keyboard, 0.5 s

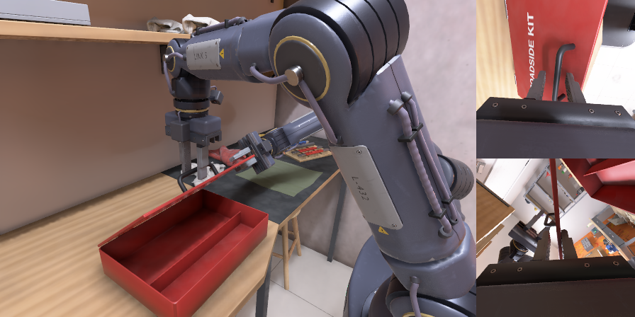R 5 272 640, -56 0 -83, 53 77 -36, 18. L -87 242 520, 0 100 0, 83 0 -56, 34. Base. Camera 471, 1 38 93, 100 -2 0

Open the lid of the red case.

R> x1 L> d6 r46 s8 q2
